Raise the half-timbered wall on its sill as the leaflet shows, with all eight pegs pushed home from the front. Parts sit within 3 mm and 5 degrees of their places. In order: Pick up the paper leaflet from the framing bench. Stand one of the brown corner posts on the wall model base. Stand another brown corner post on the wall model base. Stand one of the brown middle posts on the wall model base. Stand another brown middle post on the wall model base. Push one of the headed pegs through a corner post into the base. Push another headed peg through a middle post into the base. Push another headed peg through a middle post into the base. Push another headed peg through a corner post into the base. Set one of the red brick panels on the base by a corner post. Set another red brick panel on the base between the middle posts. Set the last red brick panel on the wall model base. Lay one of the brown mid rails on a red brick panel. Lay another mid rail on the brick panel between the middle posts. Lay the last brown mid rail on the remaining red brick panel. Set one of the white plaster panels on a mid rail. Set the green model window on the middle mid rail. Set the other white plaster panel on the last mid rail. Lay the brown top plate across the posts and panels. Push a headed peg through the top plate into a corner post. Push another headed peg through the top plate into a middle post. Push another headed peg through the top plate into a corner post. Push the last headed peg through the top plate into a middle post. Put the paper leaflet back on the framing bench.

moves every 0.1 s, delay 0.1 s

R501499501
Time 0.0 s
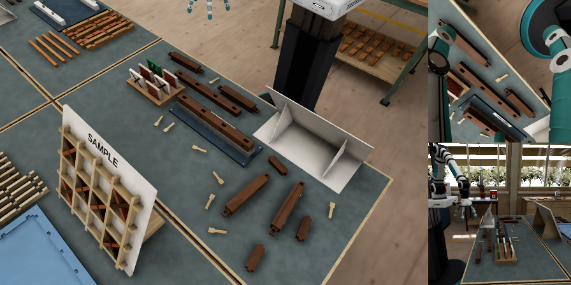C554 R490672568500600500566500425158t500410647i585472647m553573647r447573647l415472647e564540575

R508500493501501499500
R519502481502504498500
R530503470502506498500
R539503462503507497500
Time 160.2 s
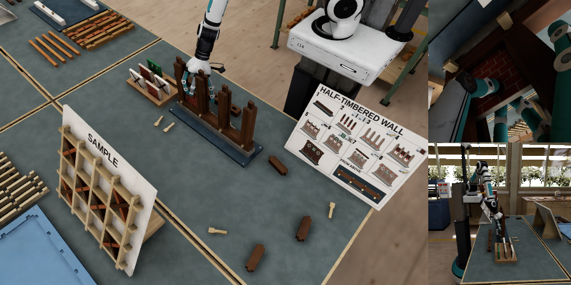C554 R473715474472590466437456437019t500483645i592470644m510515648r490516647l408470644e532566490

Rt500495501i515495490m502502499r497502500l488496492
R502492500t500501501i511497492r499500501l488496491
R503478502i507498494l491497492
R509466509i505499496r500499500l493498494
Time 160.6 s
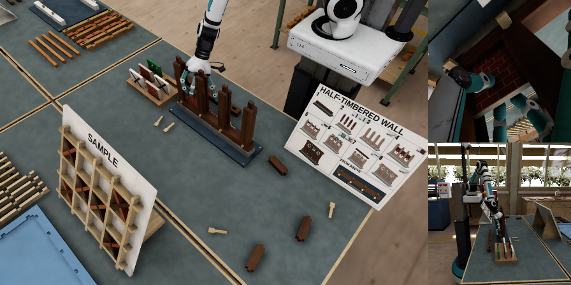C554 R474713474472590466437456436030t500477646i609465633m513518647r487519647l392465634e533565490

R519462519i503499497l497499497
R526463524l496499496
R530466525l498499498
R532475519i503499497l497499497
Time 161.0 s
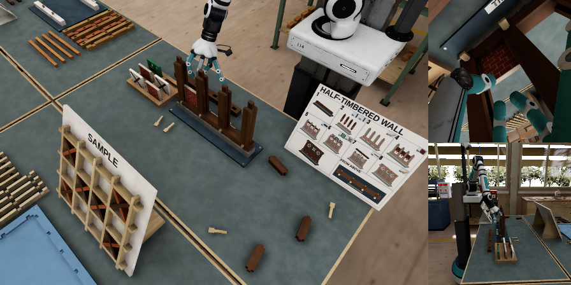C554 R482697483471589466437455437028t500478647i610464631m513518647r487518647l389464631e545553493

R534488510i504498496
R530497503l498499498
R522499501
R513500501i501500499
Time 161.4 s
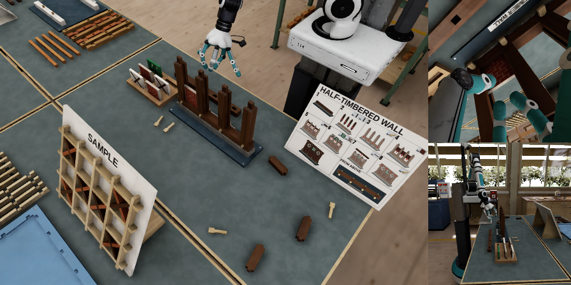C554 R495692487471589466437455437028t500478647i612463630m513518647r487518647l388464630e556545494

R506500500
Ri501500499
hold
hold
Rl501500500
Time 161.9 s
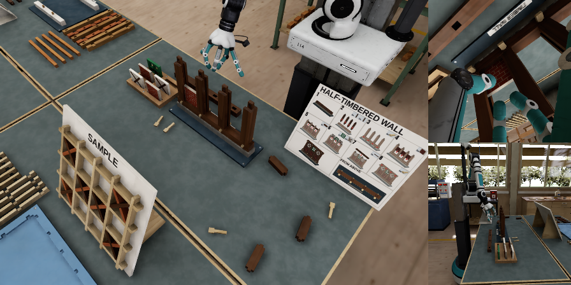C554 R497692487471590466437456437028t500478647i611464631m513518647r487518647l387463629e558544495

hold
hold
R500500500
Rl499500500
Rl500500501
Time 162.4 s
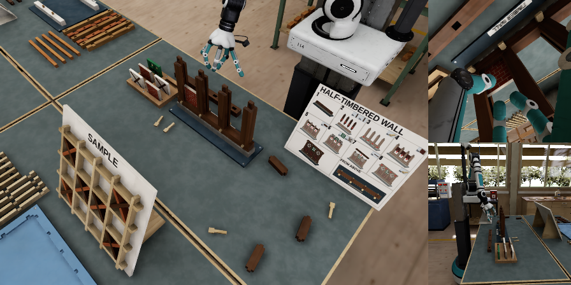C554 R497692487472590466437456437028t500478647i611464631m513518647r487518647l388463629e557544495

Rl500500501
hold
B499497500
Rl499500499 B498492500
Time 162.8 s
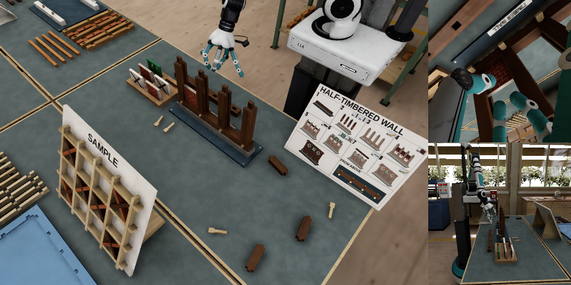C554 R497692487472590466437456437028t500478647i611464631m513518647r487518647l388463630e557544495

B497485500
B496479500
B494473500
B493468500
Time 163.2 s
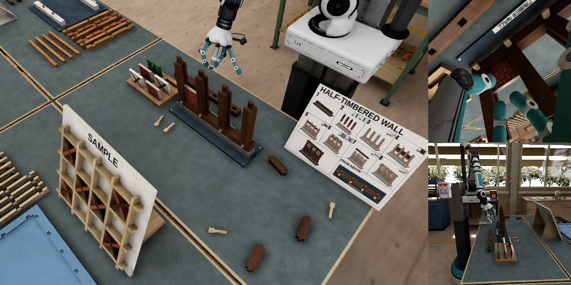C554 R494692491471590466437456436028t500478647i611464631m513518647r487518647l389464631e554544500

B492463500
B491459500
B490455500
B489451500
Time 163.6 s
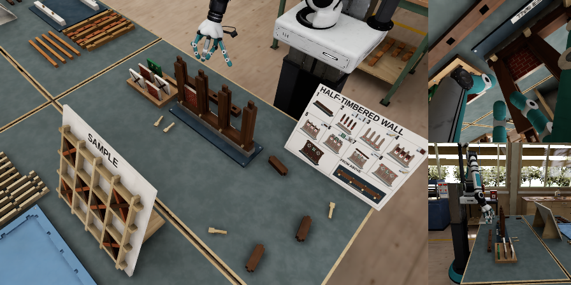C554 R485692505471590466437456436028t500478647i611464631m513518647r487518647l389464631e545544513

B489448500
B488446500
B488444500
B487442499
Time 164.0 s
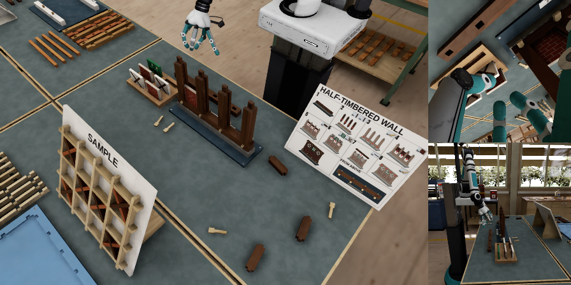C554 R471692524472590466437456436028t500478647i611464631m513518647r487518647l389464631e532544532

B487442499
B487443500
B488443500
B488444500
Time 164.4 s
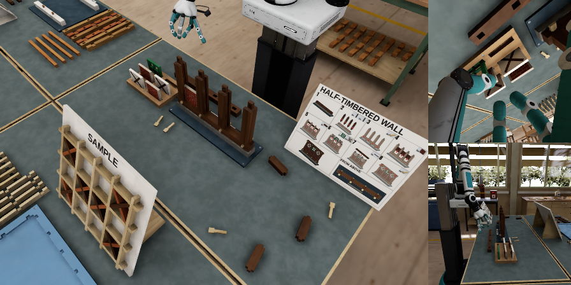C554 R457692546472590466437456437028t500478647i611464631m513518647r487518647l389464631e517544553

B488447500
B489450500
R502499499 B490453500
B491457500
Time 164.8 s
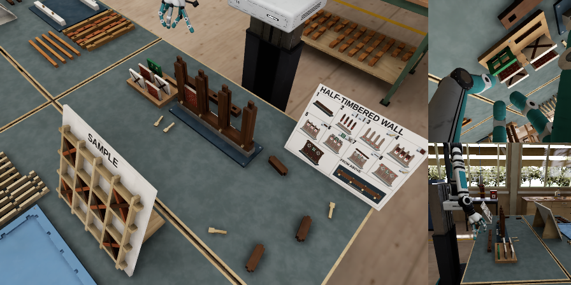C554 R443692566472590466437456437028t500478647i611464631m513518647r487518647l389464631e503544573

B492461500
B492466500
B493471500
B495476500
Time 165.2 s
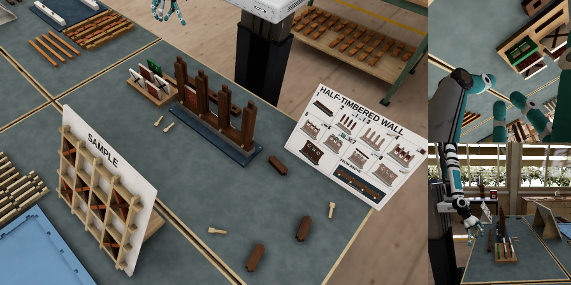C554 R433692580472590466437456437028t500478647i611464631m513518647r487518647l389464631e493544588

B497482500
B498489500
B499495500
hold
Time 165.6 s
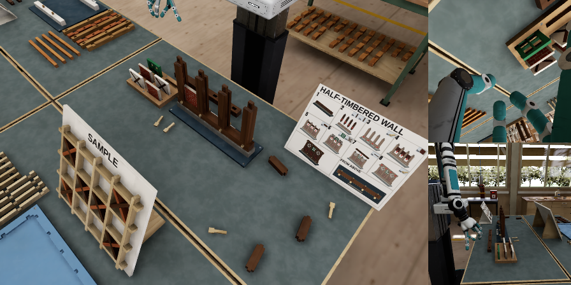C554 R428692587472590466437456437028t500478647i611464631m513518647r487518647l389464631e488544595

hold
hold
hold
R495506485501499496500
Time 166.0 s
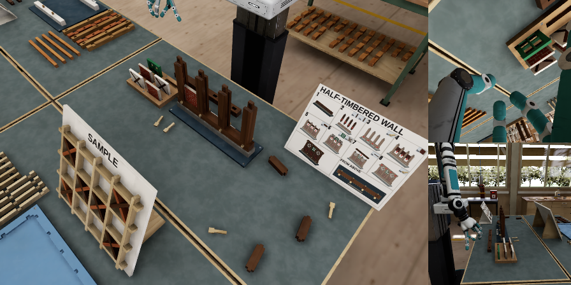C554 R428692587471590466437456437028t500478647i611464631m513518647r487518647l389464631e488544595

R488513469502497491500
R483518456504497489500
R481521449506497488500
R482524446508498489500
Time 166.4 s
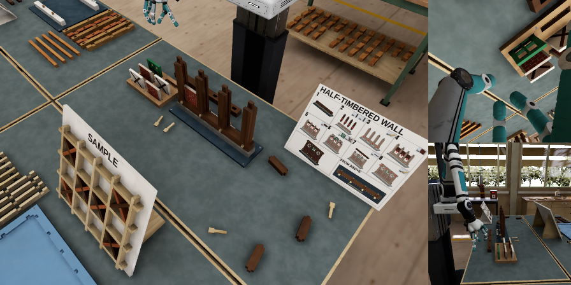C554 R424697576483593468434465433028t500478647i611464631m513518647r487518647l389464631e480548589

R484525447509499491500
R485524447510499493500
R486523447510500495500
R489523450511501498500
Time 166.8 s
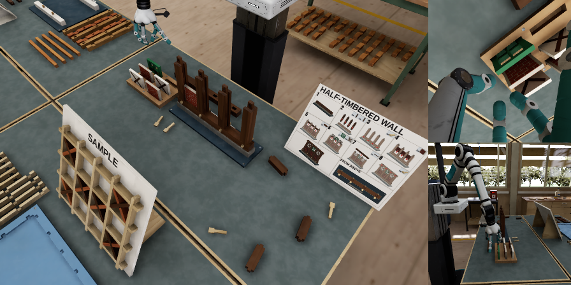C554 R416709552498598481433484428028t500478647i611464631m513518647r487518647l389464631e468559572

R491522457511501500500
R494520471509501501500
R497519484506501501500
R500515494503500500500
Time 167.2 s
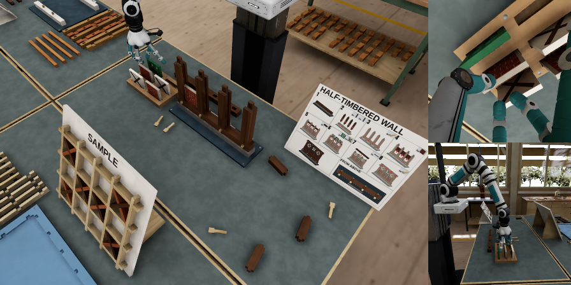C554 R411719534500600497432498427028t500478647i611464631m513518647r487518647l389464631e463570555

R501510499501500500500
R501505501
hold
hold
